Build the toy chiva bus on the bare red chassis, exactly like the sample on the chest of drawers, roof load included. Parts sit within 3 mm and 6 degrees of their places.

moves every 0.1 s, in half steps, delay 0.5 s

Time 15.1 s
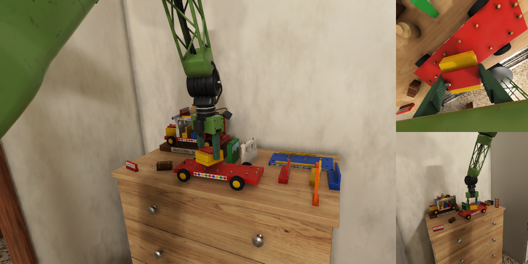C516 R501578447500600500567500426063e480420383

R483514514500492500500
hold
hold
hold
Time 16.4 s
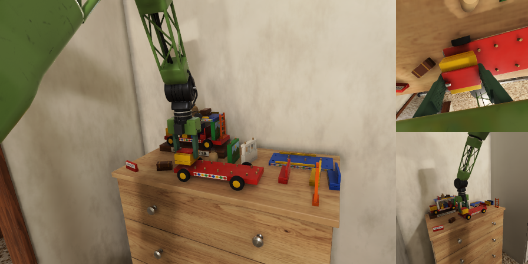C516 R483583461500600500590500456063e467427392

R500510500
R500510500
R500500500
hold
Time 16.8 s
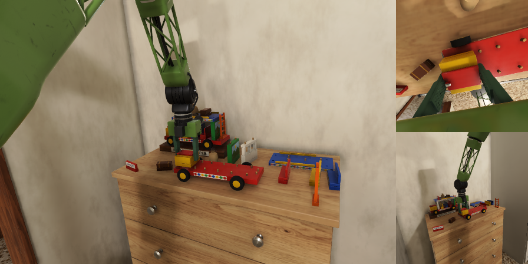C516 R483585461500600500590500455063e468428393

hold
hold
hold
hold
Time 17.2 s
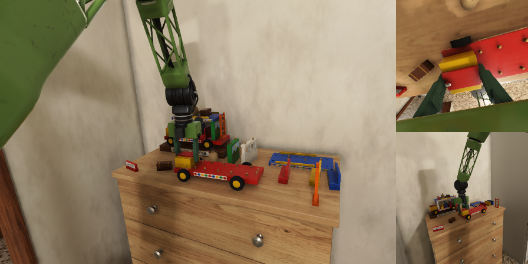C516 R483586461500600500590500455063e468429394

R500500500500500500510
hold
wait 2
R500494500
R500480500
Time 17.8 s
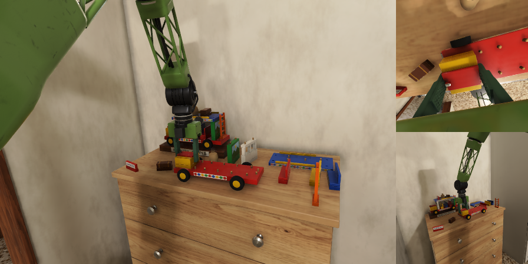C516 R483586461500600500590500455063e468429394

R500460500
R500440500
R510434503
R532444510500502500500
